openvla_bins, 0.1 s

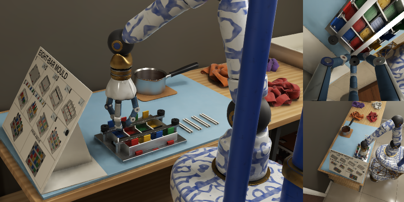R -92 66 1271, -3 90 43, 79 28 -54, 20, tips 0 -16 146, 17 9 147, -16 10 146. Base. Camera 701, 4 -91 -41

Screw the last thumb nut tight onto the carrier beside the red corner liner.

126 134 128 128 124 126 10 128 128 128 128 128 128 128 128 128 128 128 128
